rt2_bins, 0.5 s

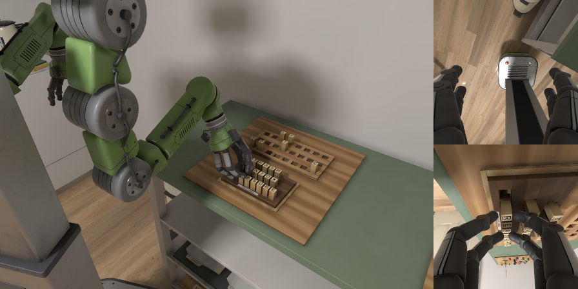R 287 -407 64, -16 -46 -87, 91 -42 5, 21, tips 19 -18 147, 18 19 147, -18 12 146, -18 -11 146. L 359 148 192, 0 0 -100, 0 -100 0, 126, tips 18 74 147, 18 -74 147, -18 -74 147, -18 74 147. Base. Camera -405 -518 665, 79 21 -58, 24 -97 -2

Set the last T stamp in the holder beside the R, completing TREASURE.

0 165 103 148 130 132 128 214 128 128 128 128 127 127 128 130 128 128 126 128 128 128 128 128 128 128 0 128 128 128 128 128 128 128 128 128 128 128 128 128 128 128
